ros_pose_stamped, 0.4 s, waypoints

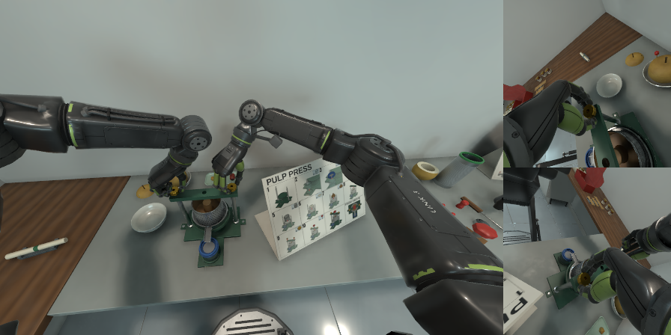R 454 27 227, 0 0 -100, -60 80 0, 24, tips 15 27 124, 24 66 125, 6 65 125, -10 41 65, -21 40 59. L 452 203 224, 0 0 -100, 12 -99 0, 25, tips 16 -27 124, 24 -66 125, 7 -66 125, -10 -41 65, -21 -39 59. Base. Camera 107 -6 624, 73 -6 -68, -8 -100 0
right_pose: {position: {x: 0.4539, y: 0.0270, z: 0.2268}, orientation: {x: 0.318, y: -0.948, z: 0.001, w: 0.002}}
right_gripper: {position: 0.0239}
right_thumb: {thumb_x: 0.0152, thumb_y: 0.0269, thumb_z: 0.1240}
right_index: {index_x: 0.0236, index_y: 0.0662, index_z: 0.1253}
right_middle: {middle_x: 0.0065, middle_y: 0.0655, middle_z: 0.1254}
right_ring: {ring_x: -0.0098, ring_y: 0.0406, ring_z: 0.0648}
right_little: {little_x: -0.0215, little_y: 0.0395, little_z: 0.0588}
left_pose: {position: {x: 0.4523, y: 0.2025, z: 0.2241}, orientation: {x: -0.998, y: -0.060, z: 0.001, w: 0.002}}
left_gripper: {position: 0.0245}
left_thumb: {thumb_x: 0.0155, thumb_y: -0.0267, thumb_z: 0.1243}
left_index: {index_x: 0.0235, index_y: -0.0662, index_z: 0.1253}
left_middle: {middle_x: 0.0066, middle_y: -0.0663, middle_z: 0.1251}
left_ring: {ring_x: -0.0098, ring_y: -0.0407, ring_z: 0.0653}
left_little: {little_x: -0.0214, little_y: -0.0389, little_z: 0.0591}
base: {forward: 0.0000, left: 0.0000, turn_left: 0.000}

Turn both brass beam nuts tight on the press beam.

right_pose: {position: {x: 0.4543, y: 0.0268, z: 0.2264}, orientation: {x: 0.230, y: -0.973, z: 0.001, w: 0.002}}
right_gripper: {position: 0.0080}
right_thumb: {thumb_x: 0.0160, thumb_y: 0.0397, thumb_z: 0.1203}
right_index: {index_x: 0.0227, index_y: 0.0580, index_z: 0.1232}
right_middle: {middle_x: 0.0064, middle_y: 0.0588, middle_z: 0.1228}
right_ring: {ring_x: -0.0098, ring_y: 0.0405, ring_z: 0.0605}
right_little: {little_x: -0.0209, little_y: 0.0395, little_z: 0.0547}
left_pose: {position: {x: 0.4526, y: 0.2020, z: 0.2236}, orientation: {x: -0.998, y: 0.058, z: 0.001, w: 0.002}}
left_gripper: {position: 0.0080}
left_thumb: {thumb_x: 0.0165, thumb_y: -0.0417, thumb_z: 0.1207}
left_index: {index_x: 0.0225, index_y: -0.0586, index_z: 0.1235}
left_middle: {middle_x: 0.0064, middle_y: -0.0602, middle_z: 0.1228}
left_ring: {ring_x: -0.0098, ring_y: -0.0407, ring_z: 0.0610}
left_little: {little_x: -0.0199, little_y: -0.0392, little_z: 0.0551}
base: {forward: 0.0000, left: -0.0003, turn_left: 0.000}
